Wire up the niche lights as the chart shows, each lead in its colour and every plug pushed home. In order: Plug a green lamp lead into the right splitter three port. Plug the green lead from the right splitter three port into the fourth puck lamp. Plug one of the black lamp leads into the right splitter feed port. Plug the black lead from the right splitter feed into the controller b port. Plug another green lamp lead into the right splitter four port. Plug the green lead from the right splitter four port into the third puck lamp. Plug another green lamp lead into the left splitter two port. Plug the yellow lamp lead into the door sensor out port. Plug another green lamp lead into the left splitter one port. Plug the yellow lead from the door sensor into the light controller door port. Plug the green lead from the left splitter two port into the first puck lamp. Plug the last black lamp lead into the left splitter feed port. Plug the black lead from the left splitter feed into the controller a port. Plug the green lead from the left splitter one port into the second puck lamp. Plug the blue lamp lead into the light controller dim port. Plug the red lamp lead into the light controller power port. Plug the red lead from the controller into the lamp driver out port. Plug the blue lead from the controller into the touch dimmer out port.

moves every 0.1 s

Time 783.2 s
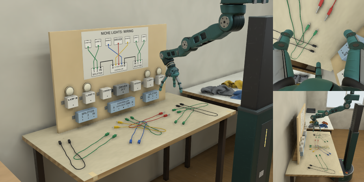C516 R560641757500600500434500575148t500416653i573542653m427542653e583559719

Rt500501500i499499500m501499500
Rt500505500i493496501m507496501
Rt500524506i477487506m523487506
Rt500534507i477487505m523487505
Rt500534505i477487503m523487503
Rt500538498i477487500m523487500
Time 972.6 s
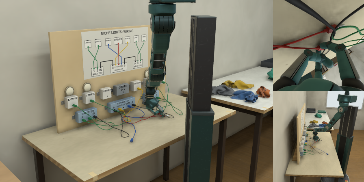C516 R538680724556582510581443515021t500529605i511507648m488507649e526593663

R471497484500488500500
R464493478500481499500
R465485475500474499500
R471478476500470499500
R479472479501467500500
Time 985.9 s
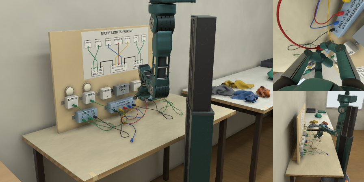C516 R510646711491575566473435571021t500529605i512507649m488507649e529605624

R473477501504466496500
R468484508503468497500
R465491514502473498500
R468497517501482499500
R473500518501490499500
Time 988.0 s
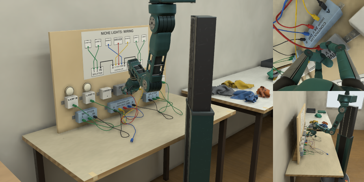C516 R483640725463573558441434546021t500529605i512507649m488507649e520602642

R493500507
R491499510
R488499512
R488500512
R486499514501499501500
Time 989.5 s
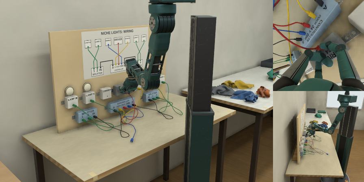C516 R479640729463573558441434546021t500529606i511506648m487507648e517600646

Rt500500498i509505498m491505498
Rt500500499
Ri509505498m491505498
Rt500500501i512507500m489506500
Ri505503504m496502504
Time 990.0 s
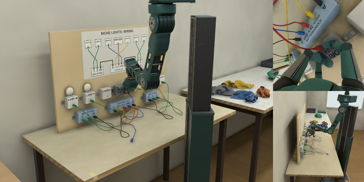C516 R478640730463573558441434546035t500530605i520512646m478512646e517600646

Rt500500501i500500504m502499504
Ri495497503m506497503
Ri497498503m504498503
Ri499499503
Rm500500502
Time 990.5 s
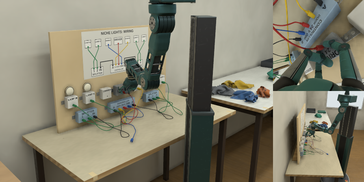C516 R479640730463573558441434546034t500530606i520512651m480512651e517600646

hold
hold
R505494493500499500500
R509488485500495500500
R511483474499485501500
R512482465498475502500
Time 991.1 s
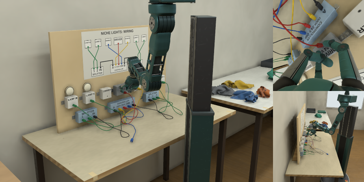C516 R481637725459573555438434542035t500530606i521512652m480512652e520602642

R510489462497466502500
R505499462497461502500
R502507462497461501500
R501511462497461501500
R501515460497462501500
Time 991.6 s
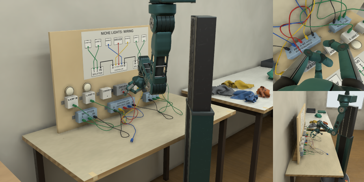C516 R484635701432573510426432495034t500529606i521512652m480512652e526604635

R502518458497464500500
R502520456497465499500
R502522455497466499500
R502523454497467499500
R503524454498469499500
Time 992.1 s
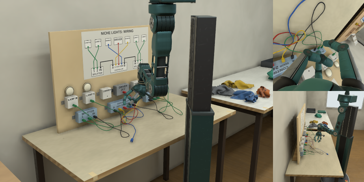C516 R485647676442573463442431455035t500530606i521512652m480512652e527605628

R503526453498471499500
R504527451498472499500
R505528450499473499500
R506529450499474499500
R506529451499476499500
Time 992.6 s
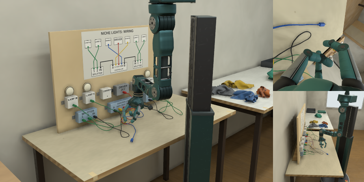C516 R488660652468572439468431435035t500530606i521512652m480512652e532605615

R506528455499479499500
R505523467500486500500
R503516480500492500500
R502508491
R501503498
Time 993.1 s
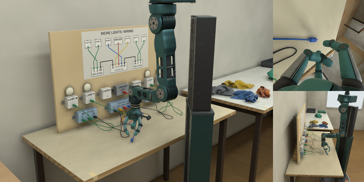C516 R492672633487572432487430429034t500530606i521512652m480512652e537605610

hold
hold
hold
hold
R500504502500499500500
R500508504
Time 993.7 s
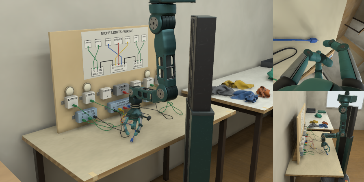C516 R492672633487572432487430429034t500529606i521512652m480512652e537605610

R500514504
R500518502
R500517501
R500512500
R501506500
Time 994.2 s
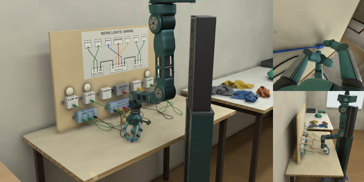C516 R492681635488572431487430430035t500530606i521512652m480512652e535605613

hold
R500500500
hold
Ri492495500m509495500
Ri482489491m519489490
Ri481489489m519489489
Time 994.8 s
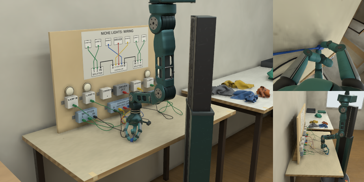C516 R492681635488572432487430429022t500530606i513507651m488507650e535605613

Ri481489488m519489488
Ri482489487m518490487
hold
hold
hold
Rt500500499
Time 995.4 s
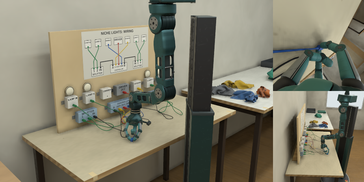C516 R492681635488572432487430429021t500529606i513507650m489506649e535605613

hold
hold
R500491502500501500500
R501479506500503500500
R503465513500510500500
R504455520499519500500
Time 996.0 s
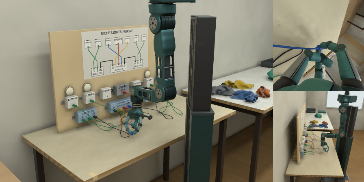C516 R492670639480572434480431431021t500530605i513507650m489506649e536605611

R504455524499528500500
R503461526499534500500
R501466528499537501500
R499471528499539501500
R497475528499540500500
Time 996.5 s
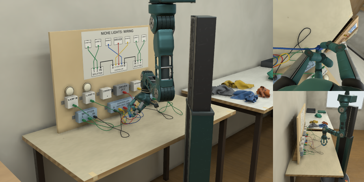C516 R492651654442571460442430459021t500529605i513507650m489506649e534605608

R494478529499541500500
R491480529499541501500
R488483529500541501500
R485486529500540501500
R482488530500540501500
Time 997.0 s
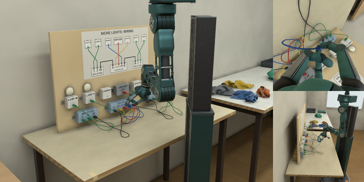C516 R485641671430570510430429510021t500530605i513507650m489506649e534605606

R477491531500538501500
R473494533500536501500
R467497536500533501500
R464500538500529501500
R466503536500520501500
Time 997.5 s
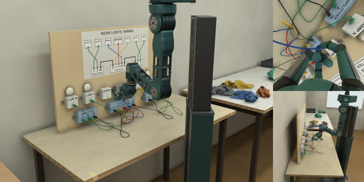C516 R471639689445569547447428545021t500529605i513507650m489506649e530606619

R470503531500511501500
R477502525500505500500
R483501519
R490500511
R495500505
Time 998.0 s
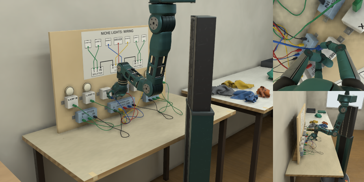C516 R459640701450569552452428550021t500530605i513507650m489506649e520604631

R497500503
R497500503
R496500504
R495500505
R495500506
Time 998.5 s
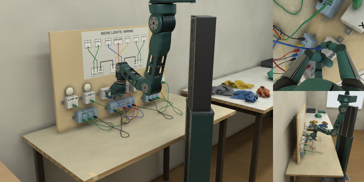C516 R457641704450569552452428550021t500529605i513507650m489506649e518603633

R495499506
hold
R497500502
R498500501
hold
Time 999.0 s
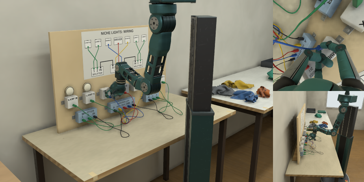C516 R456640705450569552452428550021t500530605i513507649m489506649e517603634

hold
R494500506
R490500510
R488500512
R486499513501500501500
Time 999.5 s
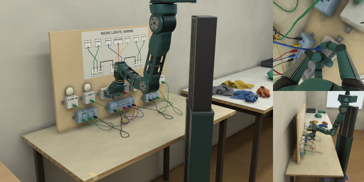C516 R454641707451570552452429551021t500529605i512507648m489507648e515602637

R488499511
R489499510
R494499505
R499499499t500500501
R500499499
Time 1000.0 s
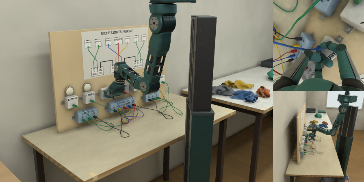C516 R454641707450569552453428550021t500530606i512507648m489507648e516603636

hold
hold
Ri509505498m491505498
Rt500500499
Rt500500498i509505498m491505498
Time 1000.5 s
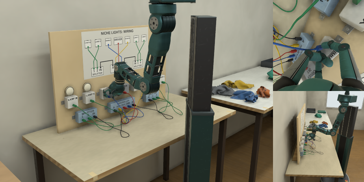C516 R454640707450569552453427550030t500530606i518510646m483510646e516603636

R500500499i510506501m489506500
Rt500499500i504502504m495503504
Rt500500501i499500504m500500504
Rm504497503
Rt500500501i497498502m503498503
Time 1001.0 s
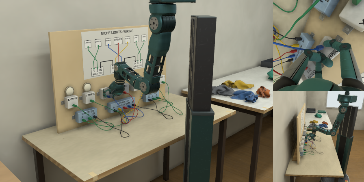C516 R454640706450569552453428550037t500529606i522513650m478513650e516603636

Rt500500501i499499502
hold
hold
hold
R505495495
R510489489
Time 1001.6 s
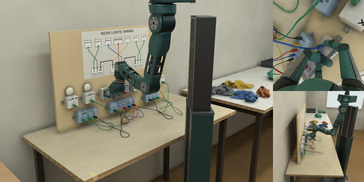C516 R456639705450569552453428550035t500529607i521512652m479512652e517603635

R519483479501499501500
R527478471503498503500
R535479466504498504500
R540483466504497505500
R543488470504497504500
